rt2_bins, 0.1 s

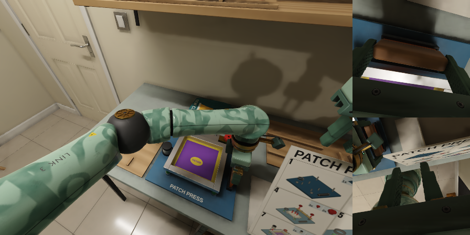R 314 -311 325, 0 -1 -100, -39 -92 1, 28. L 376 -204 91, -9 -13 -99, -92 39 3, 99. Base. Camera 150 1 550, 71 1 -71, 2 -100 0

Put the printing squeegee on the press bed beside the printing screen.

0 128 128 128 128 128 128 191 127 128 126 127 127 128 48 128 128 128
